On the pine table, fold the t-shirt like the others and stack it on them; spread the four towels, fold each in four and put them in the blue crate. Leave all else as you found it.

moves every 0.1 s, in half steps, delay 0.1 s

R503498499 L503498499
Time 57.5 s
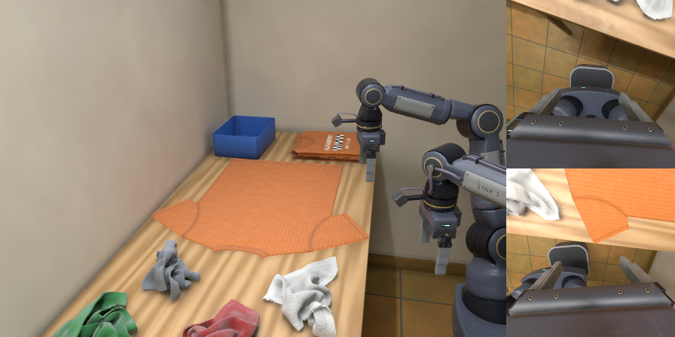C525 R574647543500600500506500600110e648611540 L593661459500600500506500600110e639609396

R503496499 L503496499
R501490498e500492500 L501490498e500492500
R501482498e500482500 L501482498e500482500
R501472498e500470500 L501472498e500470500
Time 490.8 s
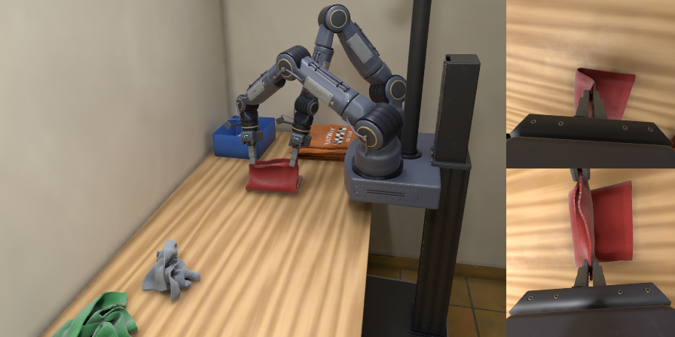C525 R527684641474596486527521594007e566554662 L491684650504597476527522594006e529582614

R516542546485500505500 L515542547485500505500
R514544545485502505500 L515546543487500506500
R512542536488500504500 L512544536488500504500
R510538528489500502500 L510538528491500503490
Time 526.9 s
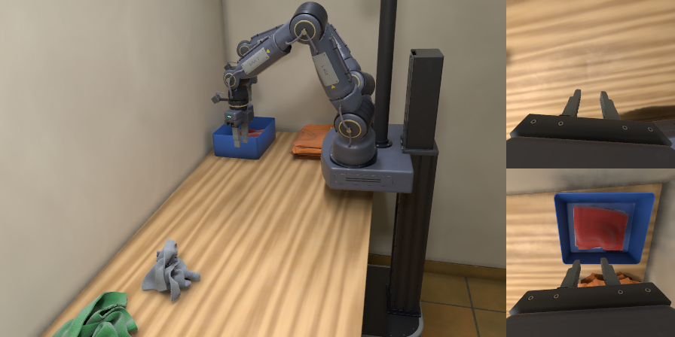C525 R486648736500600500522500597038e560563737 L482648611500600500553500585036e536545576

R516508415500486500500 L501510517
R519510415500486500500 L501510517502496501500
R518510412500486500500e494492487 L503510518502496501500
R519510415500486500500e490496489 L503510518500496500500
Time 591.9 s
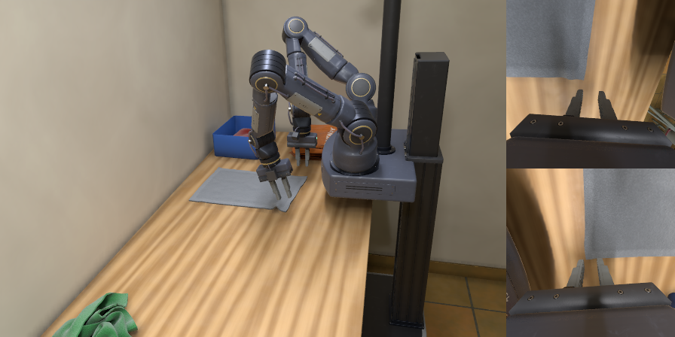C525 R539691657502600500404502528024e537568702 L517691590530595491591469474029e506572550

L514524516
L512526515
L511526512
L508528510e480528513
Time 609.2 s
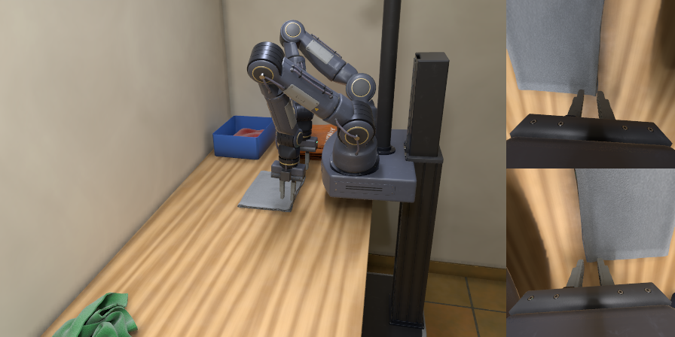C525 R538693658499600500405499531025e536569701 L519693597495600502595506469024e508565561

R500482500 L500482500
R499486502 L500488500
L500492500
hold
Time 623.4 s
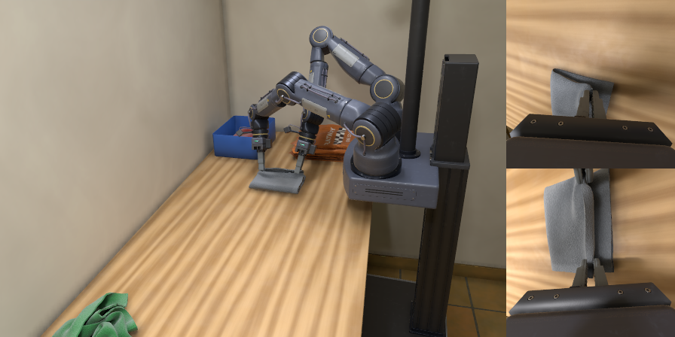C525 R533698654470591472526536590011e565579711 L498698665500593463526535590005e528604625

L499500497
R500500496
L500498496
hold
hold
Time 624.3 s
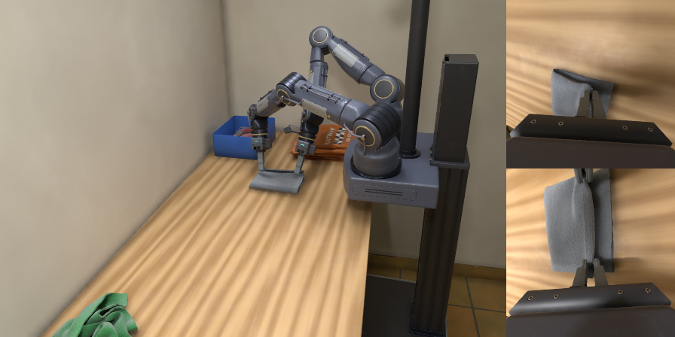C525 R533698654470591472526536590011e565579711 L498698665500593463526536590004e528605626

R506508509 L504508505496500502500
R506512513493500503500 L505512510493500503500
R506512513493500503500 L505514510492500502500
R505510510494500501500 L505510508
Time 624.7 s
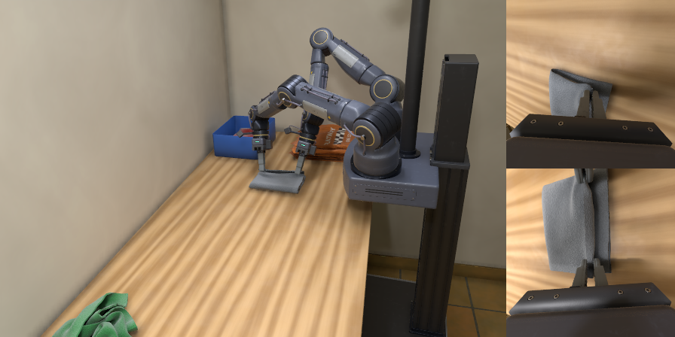C525 R534700656469590469525539589011e568584718 L498700667499592460525539589004e531611629

R504504505497500501500 L503504502497500501500
hold
L501500498
hold
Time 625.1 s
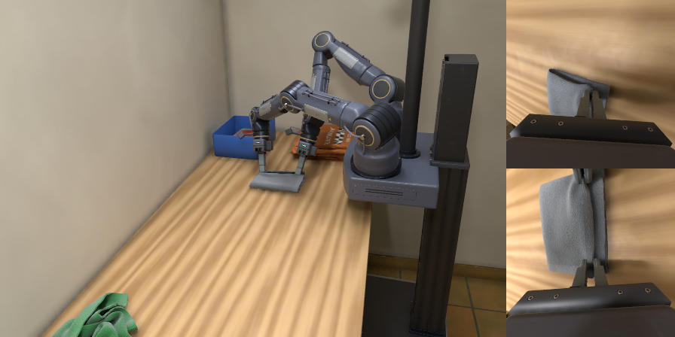C525 R534701657469589467525541588011e569585719 L498701668499591458525541588004e532613630

hold
L501498498500500500509
hold
R503500499500500500507 L503498499502500501510
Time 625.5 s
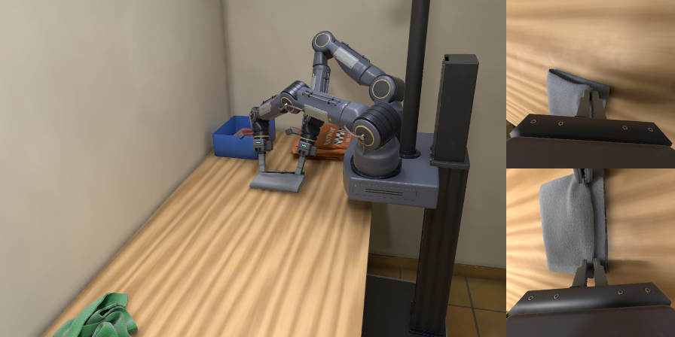C525 R534701657469589468525541588011e569585719 L498701668499591458525541588004e532613630

R502498501 L503498499502500501505
R502498501500500500510 L502496501500500500504
R502496504500500500504 L502496501
R504496505 L504496505500500500508
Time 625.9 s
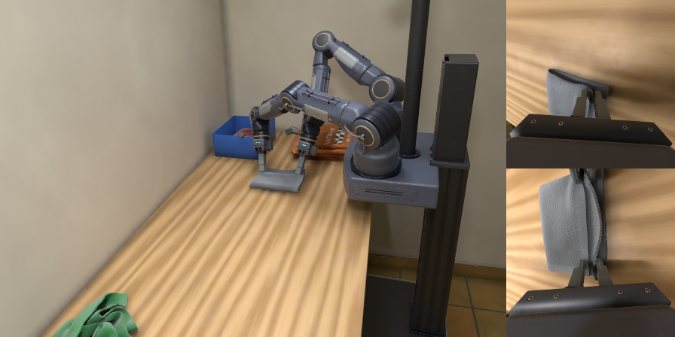C525 R534701658469589467525541588021e570585720 L498701669499591458525541588014e532613630

R504496505 L504496505
R503494507500500500511 L506494506500500500509
R505492508 L505492508
R505486508 L505486508
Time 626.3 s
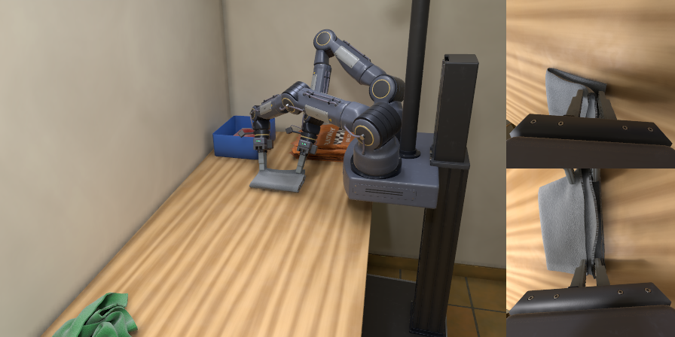C525 R535700660469589467525541588015e571583720 L499700670499591458525541588028e533615631

R505478508 L503478507
R502472504 L502470504
R502470501 L502468501
R501470498 L504470498
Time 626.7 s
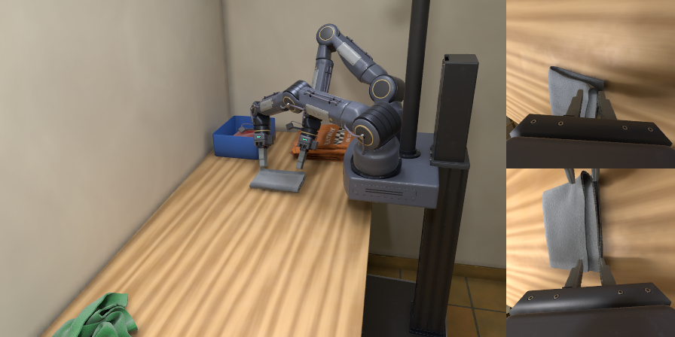C525 R535695661469589467525541588028e574576717 L499695672499591458525541588028e534612632

R500470496 L502470497
R500472496 L500472496
R500476496 L499474494
R500480496 L502480494
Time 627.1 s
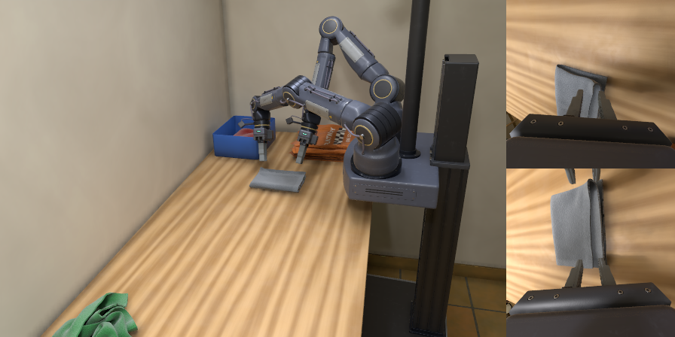C525 R535689661469589467525541588028e576569713 L499690672499591458525541588028e534608631

R500484496 L502484494
L500490496
hold
R502498497
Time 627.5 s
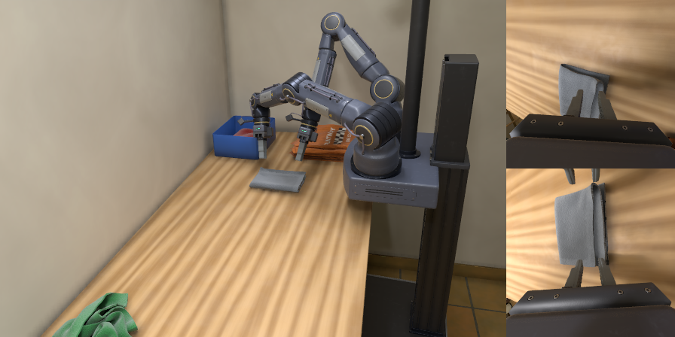C525 R535687661469589467525541588028e576567710 L499688671499591458525541588028e533606630

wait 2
R501500498
L502498497502500501503
R499502494506500499500 L502502494504500500500
R498506492511500498506 L501506491508500498506
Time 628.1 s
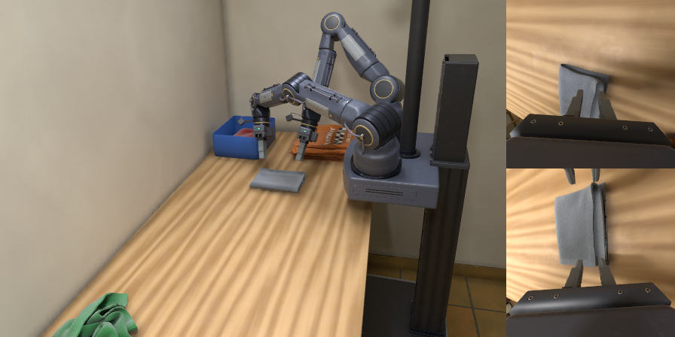C525 R535688661469590468525540588028e575566709 L499688671499591459525540588029e533605630

R495510485517500496500 L501510487511500498500
R495516485520500494511 L501514487514500497506
R496520483523500494500e447486409 L504518486518500495500
R495524485526500493508e447488397 L501522487519500493505
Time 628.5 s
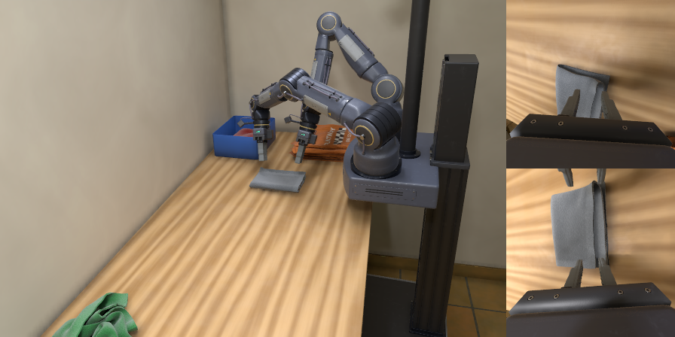C525 R534690659472594478526529592039e567564696 L499691669501594466526532591040e529599625

R498526489526500493500e451494395 L502524489520500494500
R499526494526500493500e458500399 L502526494519500496500
R501528498519500496500e464512430 L502528497514500497500
R503530499514500497500e469524466 L503530499509500497500
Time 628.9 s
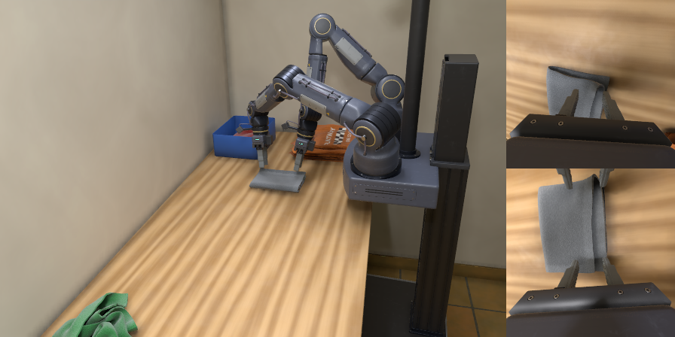C525 R533696657477597495527511596045e558564677 L500696668505598479527519594045e524597619

R503530502e473530497 L502530501
R502524501e480528513 L502524501
R503520499e485524516 L501518498
R502514497e489518510 L501514498
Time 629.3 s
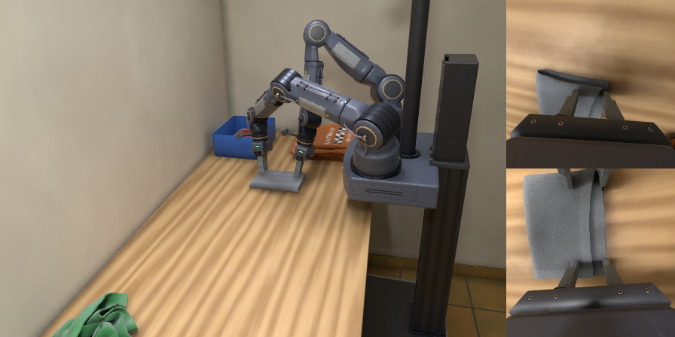C525 R533701657478598499527507596045e554570679 L500702668506598482527516595045e523601619

Re494510506
hold
hold
L502502497
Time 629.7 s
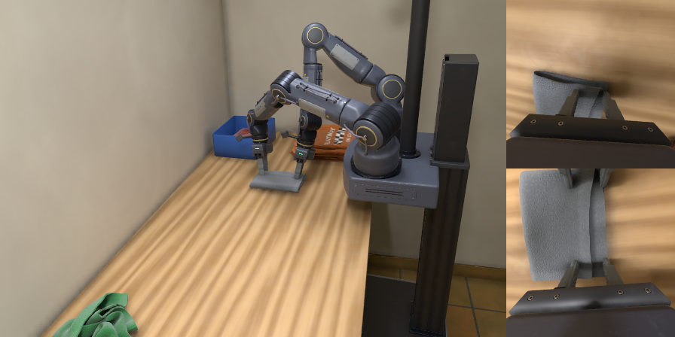C525 R533703657478598499527507596044e553571679 L500703668506598482527516595045e523601619

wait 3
R501500498500500500497 L501502498500500500497
R502500501 L503500499499500502500
R502500501498500499492 L502500501496500502492
R502502504 L503500502
R502502504499500502493 L503502502494500501497
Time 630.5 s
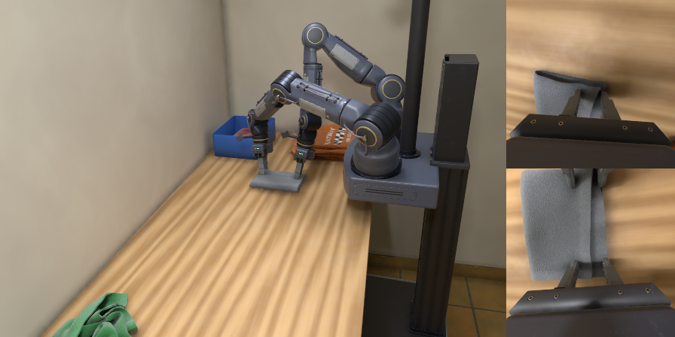C525 R533703657478598499527507596037e553571680 L500703668505598481527517595037e524602620

R504500505499500502500 L502500504
R504500505497500501496 L502500504494500501495
R504500505 L502500504494500501500
R504500505497500501496 L503502502493500503496
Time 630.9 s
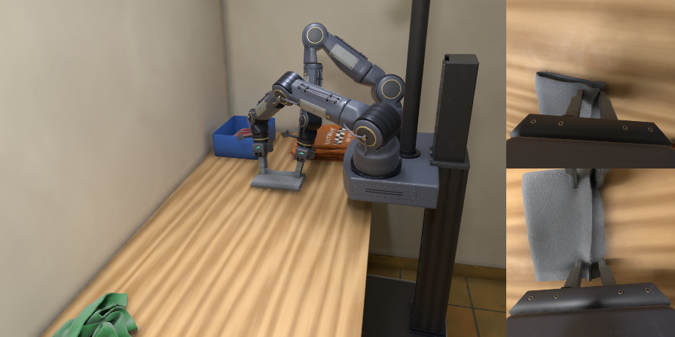C525 R533703658478597497527509596029e554571683 L500703669505597478527520594029e526604623

R504500505 L505500503493500503500
R504502505497500501496 L504500505493500503497
R502502504497500501500 L504500505493500503500
R502500504 L503502502494500501500
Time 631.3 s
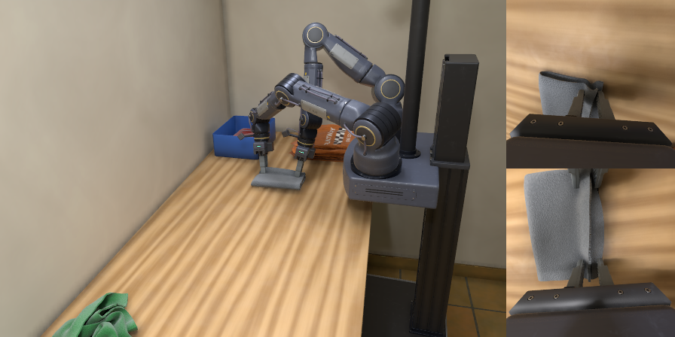C525 R534703659477597495527511596023e555572687 L500703670503596473526525593024e528606625

hold
R503502502
hold
hold
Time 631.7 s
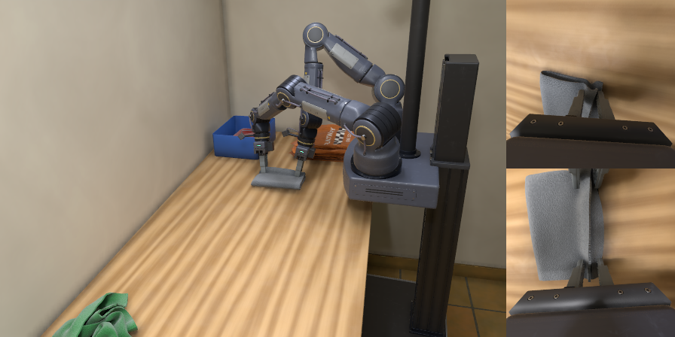C525 R534703660477597495527512595023e555572688 L500703670503596471526527593024e528607626

hold
R503502502503500499505 L503502502503500499505
R504502505503500499511 L504502505508500498511
R505502508504500498500 L504500505511500498500
R506502509506502499517 L503500507511500498509
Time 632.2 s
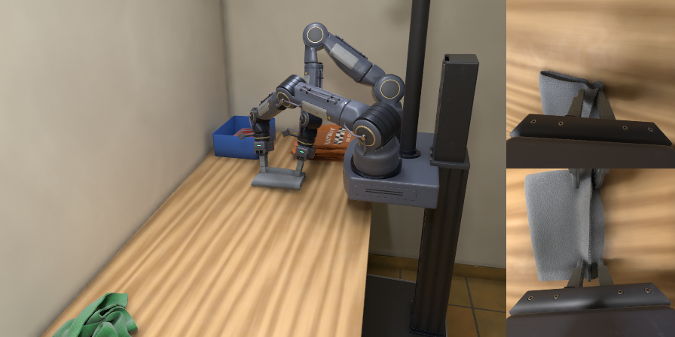C525 R534703660477597495527511596024e555571687 L501703671503597474527524593034e527606625

R504500505 L503502507508500498500
R504500505503500499506 L504502505507500497506
R505500508504498498500 L506500506507500497500
R506502506 L504500505506500499500
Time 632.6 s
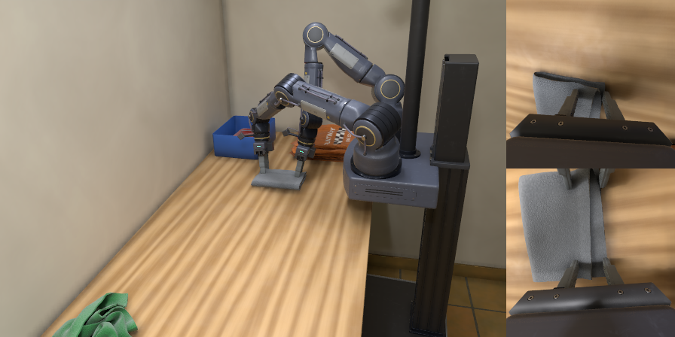C525 R534703662478597498527508596046e555571685 L501703673505598480527518595046e526605623

hold
R503500502503502499500 L502500501503500499500
R503500499507502497500 L502498501508500498500
R503498499511500498500 L503496499515500495500
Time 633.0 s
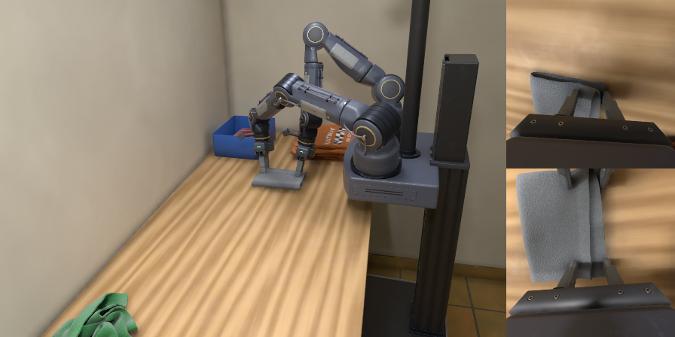C525 R535703663478598500528506596046e554570683 L501703673506598482527516595046e525604622

L502496497518500495500
L501496498517500496500e477488466
R503500499501500498500 L501496498511500498500
R501500498 L501498498
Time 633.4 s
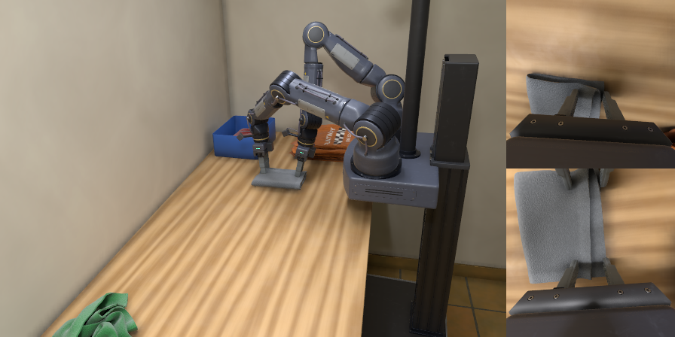C525 R535702663479598504528502596046e554569679 L501703673509599493528504596046e521601616

hold
hold
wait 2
R501500498502500501494 L503500499500500500494
hold
